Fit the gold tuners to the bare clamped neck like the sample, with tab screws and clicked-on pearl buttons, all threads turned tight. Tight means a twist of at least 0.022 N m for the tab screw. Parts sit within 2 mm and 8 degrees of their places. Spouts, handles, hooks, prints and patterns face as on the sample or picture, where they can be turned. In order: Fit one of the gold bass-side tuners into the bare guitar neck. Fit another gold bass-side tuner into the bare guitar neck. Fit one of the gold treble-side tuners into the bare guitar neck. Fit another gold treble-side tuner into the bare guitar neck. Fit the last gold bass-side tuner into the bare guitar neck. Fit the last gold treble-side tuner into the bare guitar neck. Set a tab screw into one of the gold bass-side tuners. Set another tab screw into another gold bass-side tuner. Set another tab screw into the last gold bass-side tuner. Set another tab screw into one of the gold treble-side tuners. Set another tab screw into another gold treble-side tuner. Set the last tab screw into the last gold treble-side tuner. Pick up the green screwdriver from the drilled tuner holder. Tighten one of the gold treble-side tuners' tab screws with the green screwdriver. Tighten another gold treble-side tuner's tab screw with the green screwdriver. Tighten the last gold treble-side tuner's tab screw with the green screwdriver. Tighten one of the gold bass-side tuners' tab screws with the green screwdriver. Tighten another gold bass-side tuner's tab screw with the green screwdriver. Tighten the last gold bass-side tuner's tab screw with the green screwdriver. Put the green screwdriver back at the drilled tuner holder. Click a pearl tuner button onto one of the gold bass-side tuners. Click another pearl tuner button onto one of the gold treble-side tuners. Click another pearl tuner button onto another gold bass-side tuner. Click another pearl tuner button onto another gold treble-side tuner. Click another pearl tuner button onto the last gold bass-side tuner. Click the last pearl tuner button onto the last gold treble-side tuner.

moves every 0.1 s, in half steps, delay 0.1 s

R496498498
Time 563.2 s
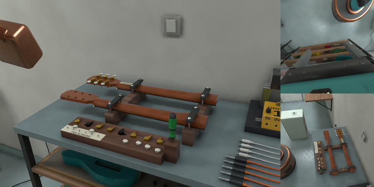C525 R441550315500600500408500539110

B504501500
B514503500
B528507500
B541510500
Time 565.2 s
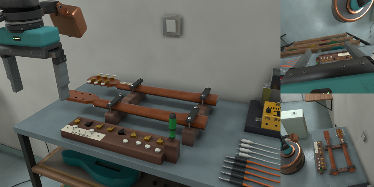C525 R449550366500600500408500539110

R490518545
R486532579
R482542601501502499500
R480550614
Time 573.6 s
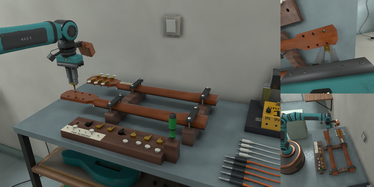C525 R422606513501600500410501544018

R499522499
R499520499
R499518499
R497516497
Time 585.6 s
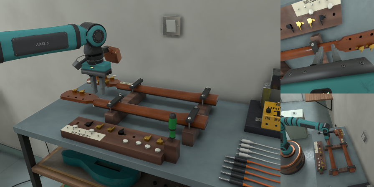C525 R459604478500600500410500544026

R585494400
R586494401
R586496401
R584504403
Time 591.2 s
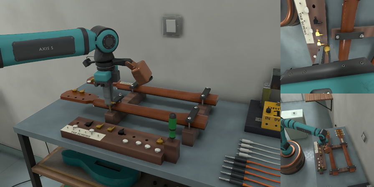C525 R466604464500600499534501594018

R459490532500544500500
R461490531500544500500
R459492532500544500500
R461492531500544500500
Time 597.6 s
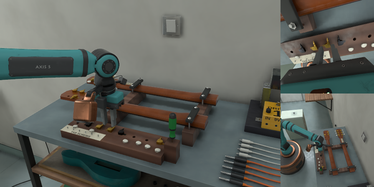C525 R468622450499600500590500457026

hold
R496508498
R497518497
R499524499
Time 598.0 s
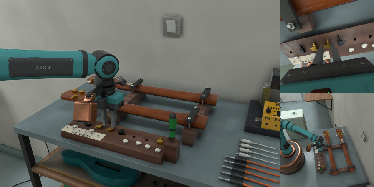C525 R468623450499600499590500457026

R499520499
R497514500
R497508500
hold
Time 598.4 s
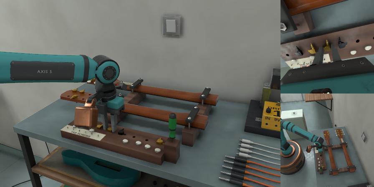C525 R468627450499600499590500457026

hold
R499498499501500499474
hold
hold
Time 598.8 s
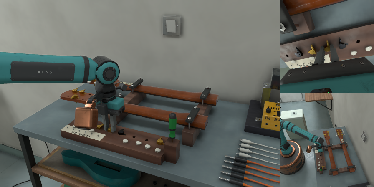C525 R468627450500600500590500457018

hold
hold
hold
R497486500
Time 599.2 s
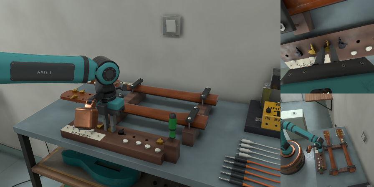C525 R468627450500600500590500457018

R497472500500498500500
R496454498500496500500
R494444500500490500500
R488444508500478500500
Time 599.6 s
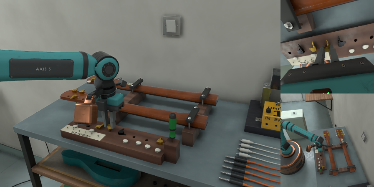C525 R468621450500600500591500459018

R482452516500466500500
R477464522500458500500
R474472524500456500500
R474478524500456500500
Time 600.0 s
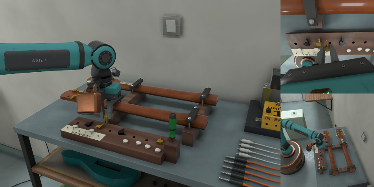C525 R464614454499600500598500483018

R474482524500458500500
R474484524500458500500
R471486524501456499500
R472486526501456499500
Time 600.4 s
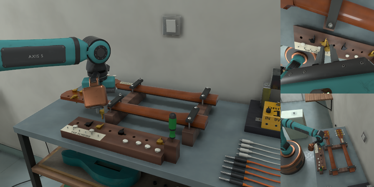C525 R460611459500600499599500510018

R472486526501456499500
R474486524500456500500
R471488524500456500500
R471490524500458500500
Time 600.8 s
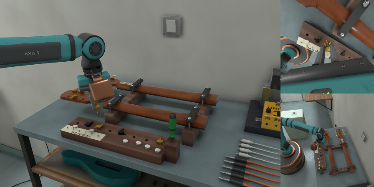C525 R455609464500600499592500538018

R472490526501458501500
R474490524501456501500
R472488526500456500500
R471490524501456499500
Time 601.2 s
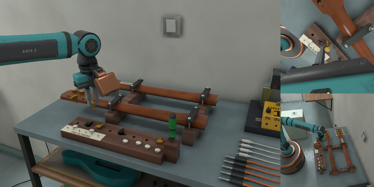C525 R450608468499600499578501563018

R472490526501458499500
R472490526500456500500
R472490526500456500500
R472490523500456500500
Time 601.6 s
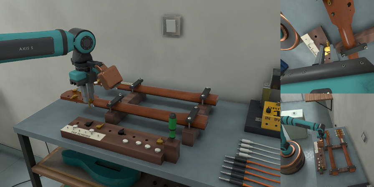C525 R446607473500600499557501582018

R471490524500458500500
R472490526500458500500
R472490526501456501500
R474490524503456500500
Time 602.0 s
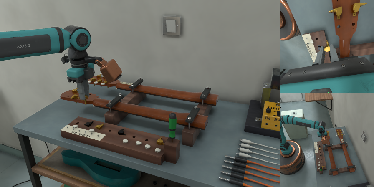C525 R441605478500600499532501595018

R474488524501456499500
R472488526501458499500
R472490526500456500500
R472490526500456500500
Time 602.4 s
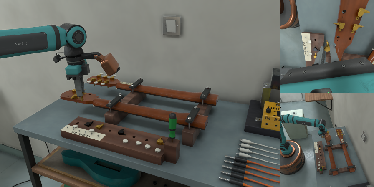C525 R436604483500600500505500600018

R474490524500456500500
R472490526500458500500
R472490526501458501500
R471492524501456501500
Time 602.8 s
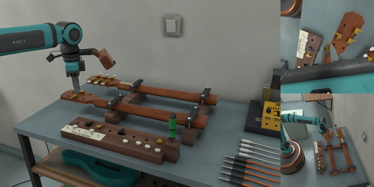C525 R431603488500600499477501597018

R471492524500456500500
R471492524501456499500
R474492524501458499500
R474494524501456501500
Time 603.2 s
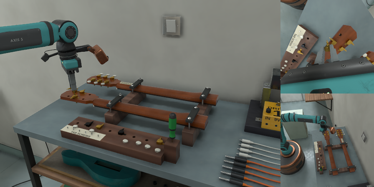C525 R427602493501600500450500587018

R472494526500456500500
R472496526500456500500
R472498526500458500500
R472502526500458500500
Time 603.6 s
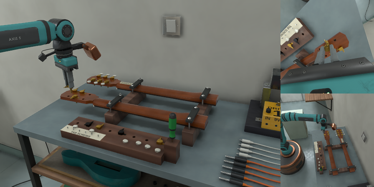C525 R422601497501600500428501569018

R474506524500458500500
R478512520501462501500
R481516515501468501500
R488520508501478501500
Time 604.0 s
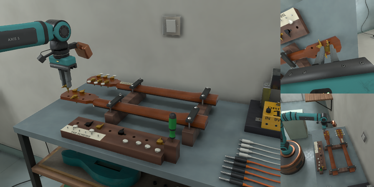C525 R418604502500600500413500549018

R493518504500486500500
R497512500
hold
hold
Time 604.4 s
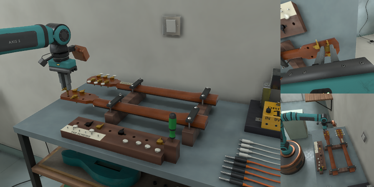C525 R417607502500600500410500544018

hold
R499508499
R499516499
R499522499
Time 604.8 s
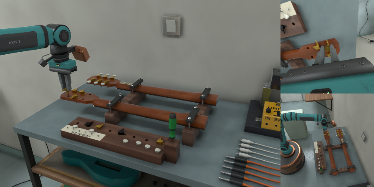C525 R417608502500600500410500544018

R499520499
R499518499
R499516499
R499514499
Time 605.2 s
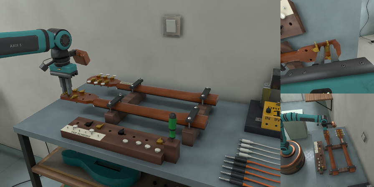C525 R417612502500600500410500544018

R499514499
R497510500
hold
hold
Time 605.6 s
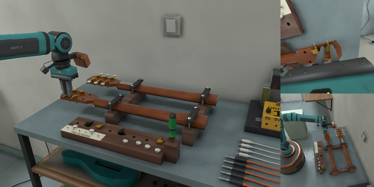C525 R417614502500600500410500544018

hold
R499500499500500500510
R499500499500500500508
hold
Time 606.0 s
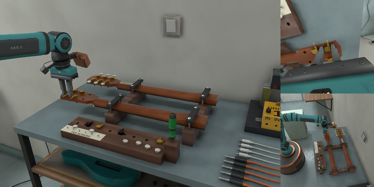C525 R417615502500600500410500544026

hold
R499486499
R500466497
R513446488
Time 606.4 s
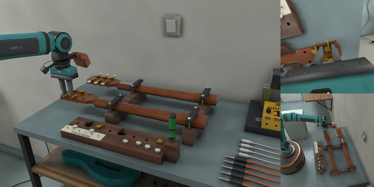C525 R417613502500600500410500544026

R534432472496500501500
R557440453494500503500
R576462441493500504500
R586484431494500503500
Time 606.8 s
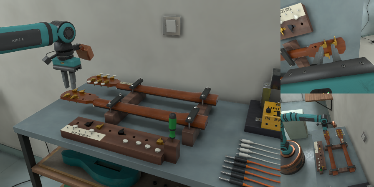C525 R427603495499600497410500544026

R589500428494500503500
R589506428493500501500
R588510430491500503500
R588512430491500503500
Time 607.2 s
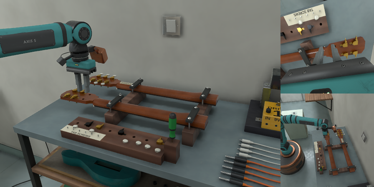C525 R443603482497600493410500544026

R588514430493500504500
R588512430494500503500
R588512430493500501500
R588510430493500501500
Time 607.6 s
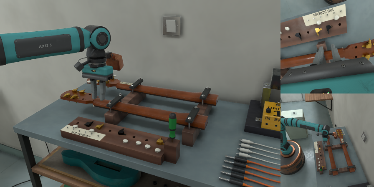C525 R460606470494599489410500544026

R588510430491500503500
R588512430491498503500
R588512430491498503500
R588512430493500501500
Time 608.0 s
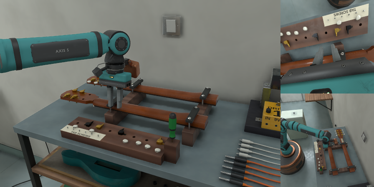C525 R477609457492598484410500543026

R588510430493500501500
R588512430493500501500
R586514428493500504500
R585520430493500504500
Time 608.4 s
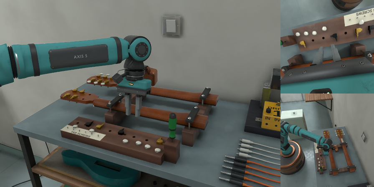C525 R494612444491598480410500543026

R585524430491500503500
R575528434493500501500
R562532443
R543530458496500501500
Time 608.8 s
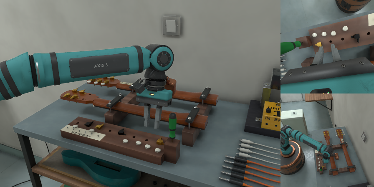C525 R509617432489597477410500544026

R525524471
R512516483
hold
hold
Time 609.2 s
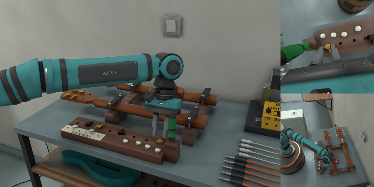C525 R512621428488596475410500544026

hold
hold
hold
R497508500
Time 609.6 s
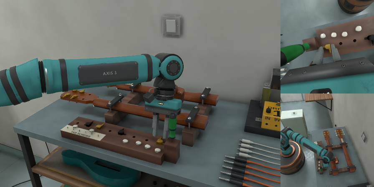C525 R512621429488596475410500544026

R496518498
R496524498
R499520499
R499512499
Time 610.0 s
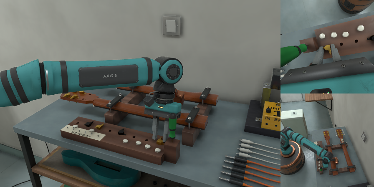C525 R512625429488596475410500544026

R497508500
hold
hold
R499498499
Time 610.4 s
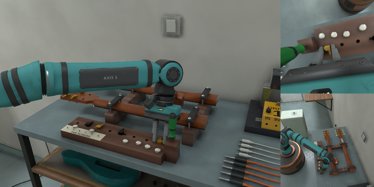C525 R512627429488596475410500544026

R499498499500500500474
hold
hold
hold
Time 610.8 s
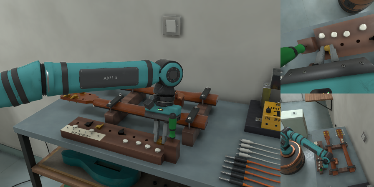C525 R512627429488596475410500544018

hold
hold
R496486498
R496474498
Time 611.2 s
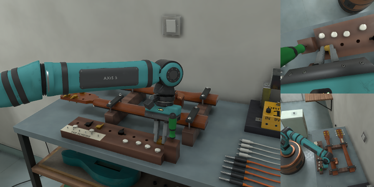C525 R512627429488596475410500544018

R496454501
R493438507
R479422522
R465412535
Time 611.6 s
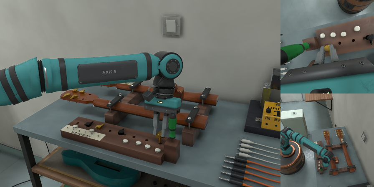C525 R511617430488596475410500544018

R451410550
R443416559
R437430567
R429440571
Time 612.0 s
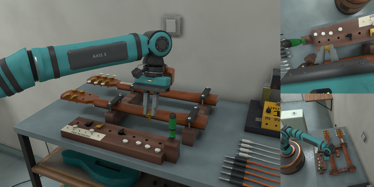C525 R502602441488596475410500544018

R426456576
R422468580
R419480580
R418488582
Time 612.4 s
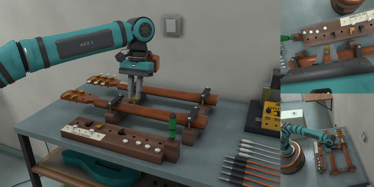C525 R488596455488596475410501544018

R418496582
R419500583
R418502582
R418502582
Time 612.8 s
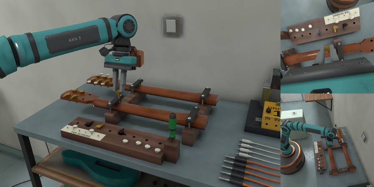C525 R473596471488596475410500544018

R418502582
R419504583
R419504583
R419506580
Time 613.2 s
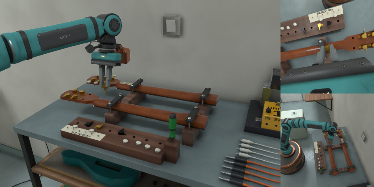C525 R458597486488596475410501544018

R419510580
R422516578
R434526567
R449534550
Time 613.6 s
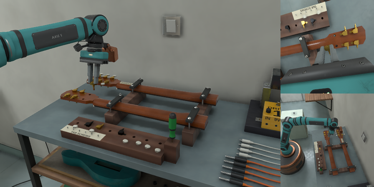C525 R444600500488596475410501544018

R468534530
R482528513
R493514504
R496504498
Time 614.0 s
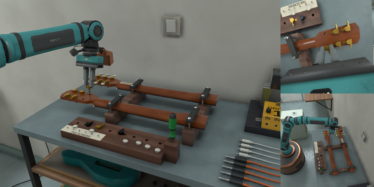C525 R440606504488596475410500544018

hold
hold
hold
R499508499
